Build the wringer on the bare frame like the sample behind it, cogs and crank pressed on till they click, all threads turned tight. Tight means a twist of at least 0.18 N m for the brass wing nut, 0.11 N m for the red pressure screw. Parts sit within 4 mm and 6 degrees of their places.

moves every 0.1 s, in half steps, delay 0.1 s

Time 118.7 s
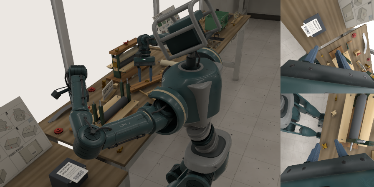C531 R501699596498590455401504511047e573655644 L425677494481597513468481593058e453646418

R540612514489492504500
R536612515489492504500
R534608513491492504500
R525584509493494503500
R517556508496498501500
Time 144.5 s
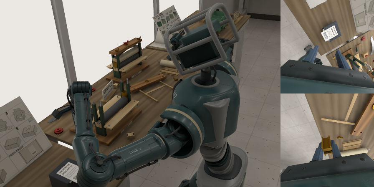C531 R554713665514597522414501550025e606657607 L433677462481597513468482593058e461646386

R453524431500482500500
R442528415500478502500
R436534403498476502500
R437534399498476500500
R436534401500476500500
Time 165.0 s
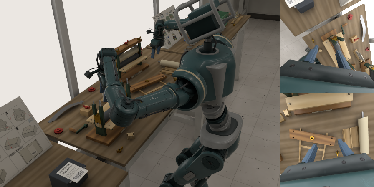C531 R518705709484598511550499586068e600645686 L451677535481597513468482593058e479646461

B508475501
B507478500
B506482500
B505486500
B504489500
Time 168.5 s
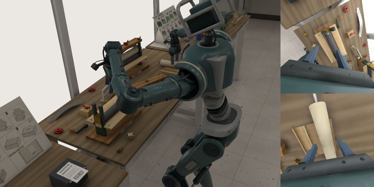C531 R556740746501600501551499586068e608657700 L454677550481597513468482593058e482646474

R500528500
R498520502
R498512500500500500460
R500506500500500500460
R500502500500500500460
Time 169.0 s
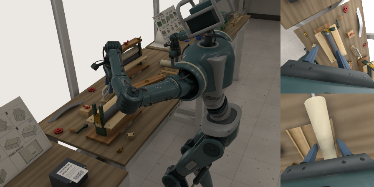C531 R556745746501600501551499586054e606659700 L454677550481597513468482593058e482646474

R500500500500500500460
R500500500500500500460
R500500500500500500490
R500496500500500500490
R500482500500500500490
R500466500
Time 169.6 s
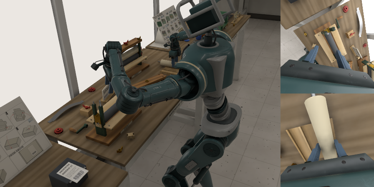C531 R556745746502600500551499586044e607659700 L454677551481597513468482593058e482646474

R498456500
R498454500502498500500
R492454490502496500500
R484446480504494503500
R474428466505490503500
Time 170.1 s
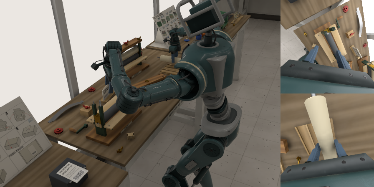C531 R555734744501600502549498587044e610656700 L454677551481597513468482593058e482646474

R470410457507488504500
R464400454507488504500
R463396452507486504500
R463396452507486504500e503474496
R463396452507486504500e496472497
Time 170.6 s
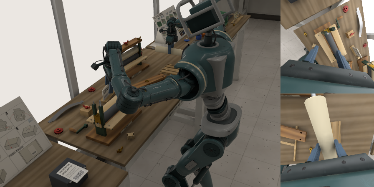C531 R544706732496599510537492592044e616650698 L454677551481597513468482593058e482646474

R465398452507486504500e490470498
R466404456509486504500e488470498
R474424466507490504500
R482448476504494503500
R491470486502496500500
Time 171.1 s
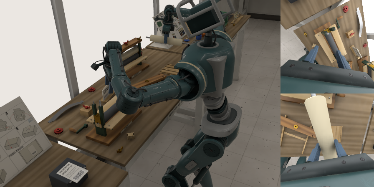C531 R537685721492598516528487595044e614644698 L454677550481597513468482593058e482646474

R495484493
hold
R498496500500500502500
hold
hold
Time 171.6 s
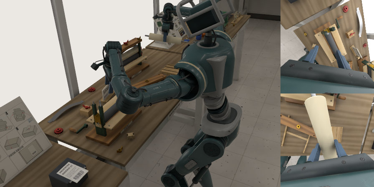C531 R536683721491598516527487595044e613643698 L454677551481597513468482593058e482646474

B500501501
B499503508
B496508520
B494513534
B492518547
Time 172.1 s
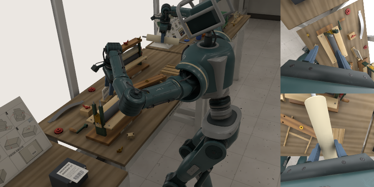C531 R527683715490598515522487597044e605643696 L455677540480597511463482591058e487646466

B489522558
B487525566
B487526570
B487526572
B487526571
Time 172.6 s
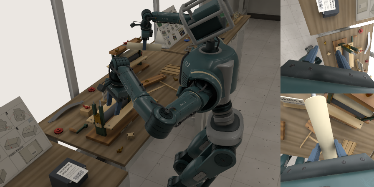C531 R491683682487598513497487599044e572643683 L465677495478597506441482579058e515646431

B487524566
B489522558
B491517547
B494513536
B496508522
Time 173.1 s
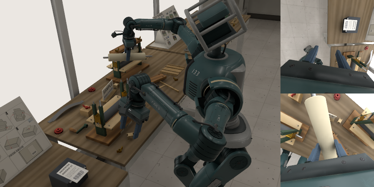C531 R470683649485598510477487596044e548643667 L482677460477597502426481565058e545646408

hold
hold
hold
hold
hold
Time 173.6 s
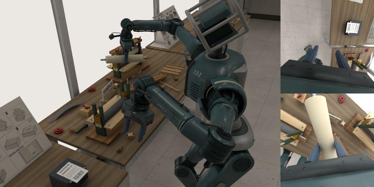C531 R469683647485598509475487596044e547643666 L484677459477597501426482564058e546646407

R497488473503494505500
R493480443505488507500
R490470410506480511500
R488468387508474512500
R486474377506472509500e455462468
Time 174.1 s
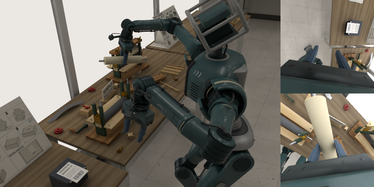C531 R467678629476596511463480591044e542639663 L484677458477597501425482564058e546646407

R486480371501472504500e445460458
R489488371500472500500e439466451
R489496371498470498500e438468444
R488498369498470500500
R488496369498470502500
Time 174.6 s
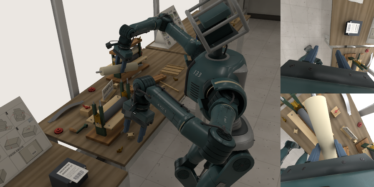C531 R463677593473596504440480577044e525630648 L484677458477597501425482564058e546646407

R489500371496470497500
R491508372498470489500e434486413
R494516378502472478500e433492397
R496520387506474471500e435504387
R500520408506480473500e449514402
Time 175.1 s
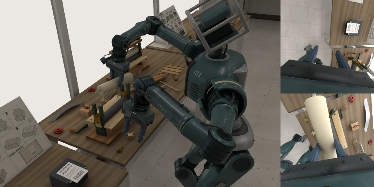C531 R461680559488599499419491558044e507628623 L484677458477597501425482564058e546646407

R501514437504486480500e468512428
R501506467500492488500e484506458
R500500488499496494500
R501498496
hold
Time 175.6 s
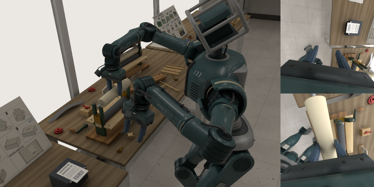C531 R461683549500600500414499551044e503630612 L484677458477597501425482564058e546646407

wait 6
R500494502
hold
hold
hold
R495498525
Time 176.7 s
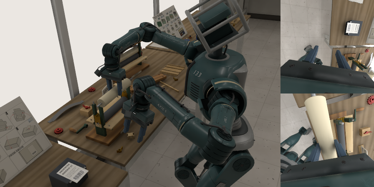C531 R461683549499600500414499551044e503630612 L484677458477597501425482564058e547646407

R487500553
R481502572
R478502579
R477500581502500498500
R479502575
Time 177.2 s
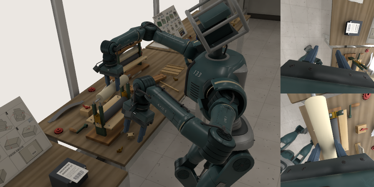C531 R456684566499600500414499551044e506633624 L484677458477597501425482564058e547646407

R484520560
R490542541
R496558520
R499566506e496522507
R500570500e495522503
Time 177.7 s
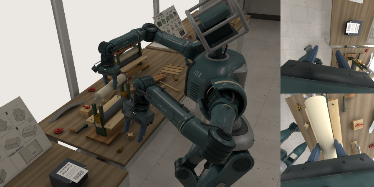C531 R453695578500600501414499551044e507639630 L484677458477597501425482564058e547646407

R500566498
R500552500
R502536500
R502524500
R502518500
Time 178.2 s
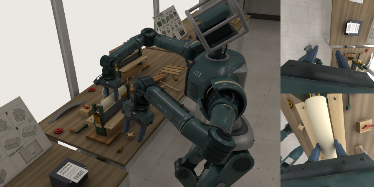C531 R453711578500600501414499551044e505645630 L484677458477597501425482564058e547646407

R502514502
R502512502
R502510502
R502508502
hold
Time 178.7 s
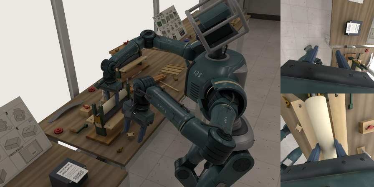C531 R453715578500600501414499551044e505647630 L484677458477597501425482564058e547646407

hold
hold
R500496500
R500496498
hold
R498500498500502500513
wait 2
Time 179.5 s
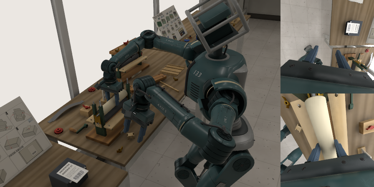C531 R453715578499600500414499552051e505647630 L484677458477597501425482564058e547646407

hold
R502498500
R502482500
R500464500
R500450500
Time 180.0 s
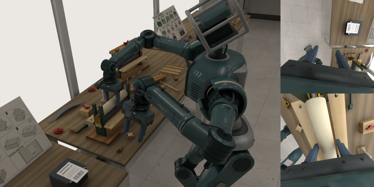C531 R453713577500600501415499552057e505645630 L484677458477597501425482564058e547646407

R500442500
R500450500
R500468500
R500482500
hold
